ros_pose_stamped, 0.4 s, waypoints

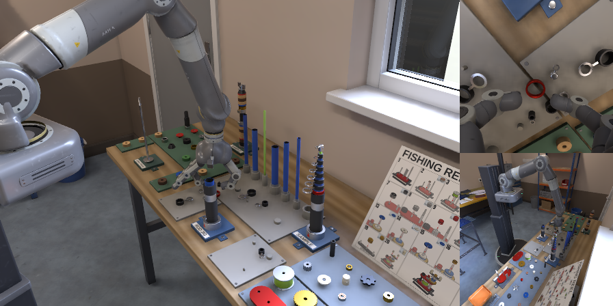R 594 -55 31, -2 4 -100, -51 86 5, 38, tips 0 -32 158, 30 124 157, 0 29 160, -30 122 159. Base. Camera -266 -850 763, 68 57 -46, 63 -78 -4
pose: {position: {x: 0.5941, y: -0.0549, z: 0.0309}, orientation: {x: 0.266, y: -0.964, z: -0.022, w: 0.006}}
gripper: {position: 0.0380}
thumb: {thumb_x: 0.0000, thumb_y: -0.0318, thumb_z: 0.1581}
index: {index_x: 0.0303, index_y: 0.1244, index_z: 0.1569}
middle: {middle_x: 0.0000, middle_y: 0.0295, middle_z: 0.1599}
ring: {ring_x: -0.0303, ring_y: 0.1221, ring_z: 0.1593}
base: {forward: 0.0000, left: 0.0000, turn_left: 0.000}

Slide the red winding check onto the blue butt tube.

pose: {position: {x: 0.5931, y: -0.0543, z: 0.0170}, orientation: {x: 0.266, y: -0.964, z: -0.022, w: 0.005}}
thumb: {thumb_x: 0.0000, thumb_y: -0.0316, thumb_z: 0.1582}
index: {index_x: 0.0303, index_y: 0.1245, index_z: 0.1568}
middle: {middle_x: 0.0000, middle_y: 0.0300, middle_z: 0.1598}
ring: {ring_x: -0.0303, ring_y: 0.1259, ring_z: 0.1555}
